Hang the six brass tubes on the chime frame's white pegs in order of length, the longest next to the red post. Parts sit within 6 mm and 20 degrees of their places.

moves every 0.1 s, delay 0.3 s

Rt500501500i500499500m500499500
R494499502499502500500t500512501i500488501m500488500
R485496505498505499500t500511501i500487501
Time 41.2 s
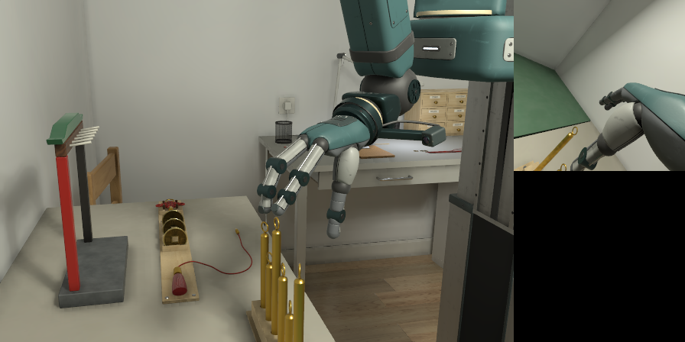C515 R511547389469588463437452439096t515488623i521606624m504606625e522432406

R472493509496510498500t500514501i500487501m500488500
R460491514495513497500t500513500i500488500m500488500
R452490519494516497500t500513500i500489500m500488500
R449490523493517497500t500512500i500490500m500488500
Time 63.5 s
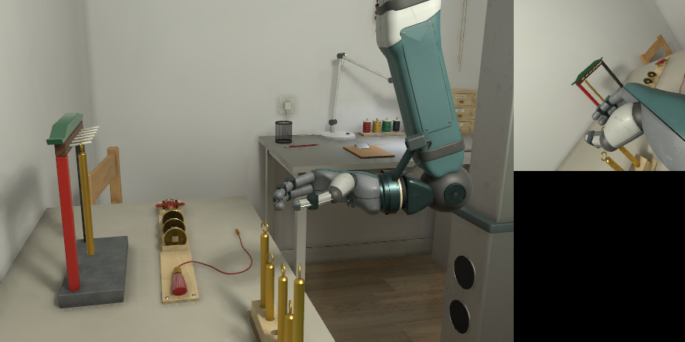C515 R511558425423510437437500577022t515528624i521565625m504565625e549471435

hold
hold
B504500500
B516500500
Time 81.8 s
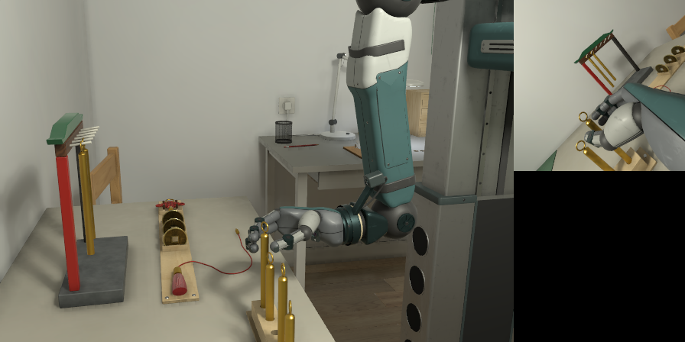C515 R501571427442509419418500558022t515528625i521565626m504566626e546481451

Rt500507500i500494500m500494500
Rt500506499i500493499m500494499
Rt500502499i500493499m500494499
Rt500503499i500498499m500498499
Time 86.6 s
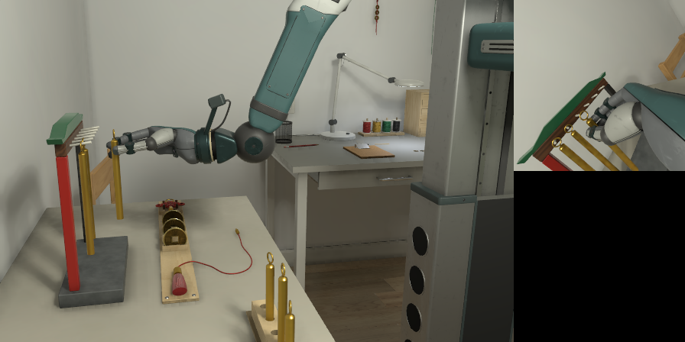C515 R437545469420510441440499580007t516535625i521558626m504558626e540467477

R487500497501500501500t500509497
R489501498
R490502499500500500500
R492502499
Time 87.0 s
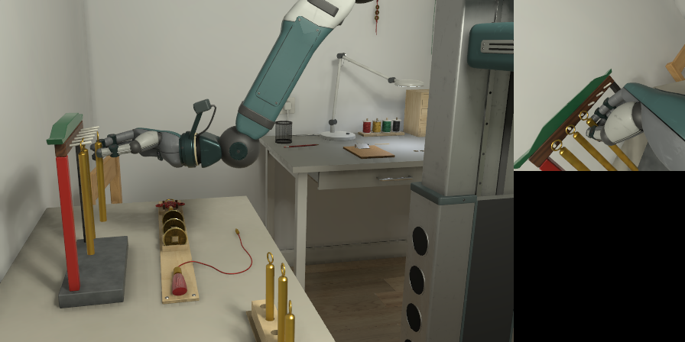C515 R430546467420509440440496580007t516535625i521558626m504558626e541474476

R495501500
hold
R500500501
hold
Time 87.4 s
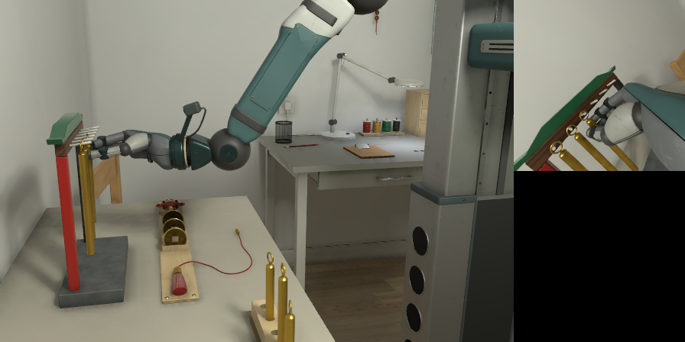C515 R426546467421509440439496579007t516535625i521558626m504558626e541477476

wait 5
R499500500
R498500499t500507498i500496499m500498499
Rt500502500i500498500m500499500
Rt500499500i500501500m500501500
Rt500497500i500503500m500503500
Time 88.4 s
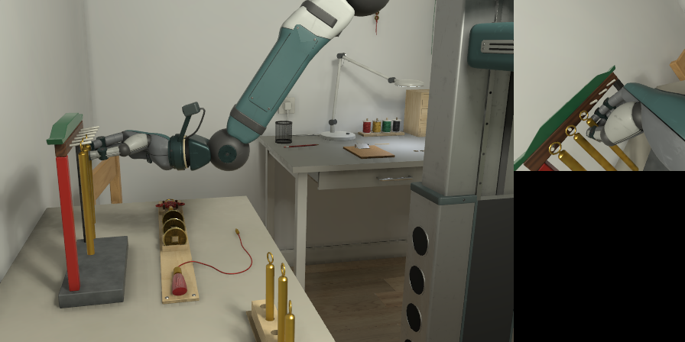C515 R426547467421509440439496579007t516535625i521558626m504558626e541478476

Rt500496500i500505500m500504500
hold
Rt500498500i500502500m500502500
hold
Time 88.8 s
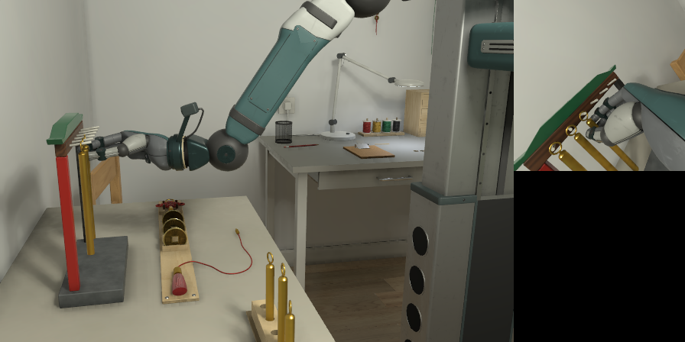C515 R426546467421509440439496579012t515533625i521560626m504560626e541478476

Rt500501499i500499499
hold
R501500501
R505500505
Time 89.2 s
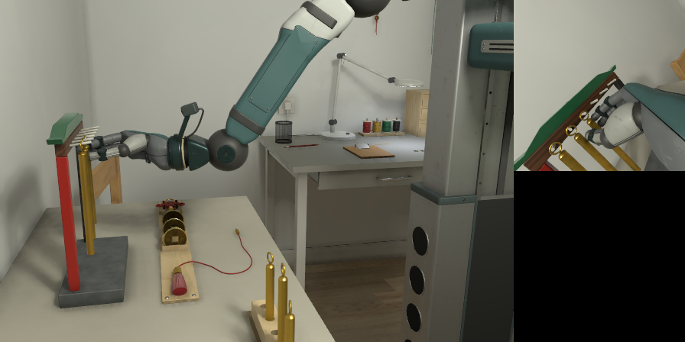C515 R426546467421509440439496579017t515531625i521563626m504563626e541478476

R510500508500501500500
R514500509500501500500
R519501508500501500500t500496500i500503500m500503499
R529503505
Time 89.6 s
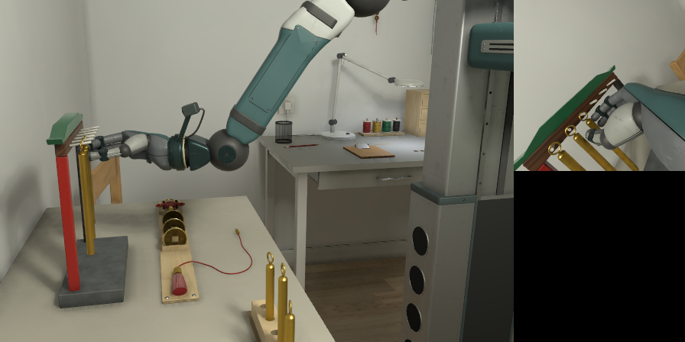C515 R427547468420509440440496580015t515532624i521562625m504563626e541476476

R540505502t500497500m500502500
R549506500499500499500
R553506499
R555507499
